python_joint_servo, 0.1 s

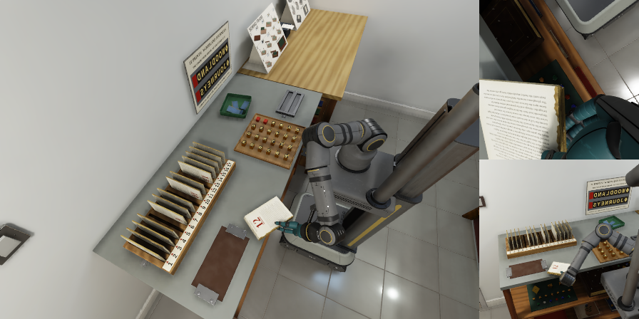R joints -39 65 61 100 80 -90 125, 264 407 32, 98 9 -17, -16 -16 -97, 10, tips 13 32 103, 18 55 104, 4 53 104. Torso joints 576. Base. Camera 237 741 887, 28 -52 -81, -91 -42 -4
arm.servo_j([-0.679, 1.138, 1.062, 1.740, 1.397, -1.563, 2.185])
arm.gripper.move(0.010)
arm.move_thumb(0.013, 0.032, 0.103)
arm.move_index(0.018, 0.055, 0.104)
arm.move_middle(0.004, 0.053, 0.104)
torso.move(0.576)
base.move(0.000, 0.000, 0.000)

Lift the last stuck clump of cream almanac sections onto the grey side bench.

arm.servo_j([-0.686, 1.148, 1.052, 1.736, 1.389, -1.560, 2.191])
arm.gripper.move(0.000)
arm.move_thumb(0.013, 0.050, 0.095)
arm.move_index(0.017, 0.044, 0.101)
arm.move_middle(0.004, 0.047, 0.102)
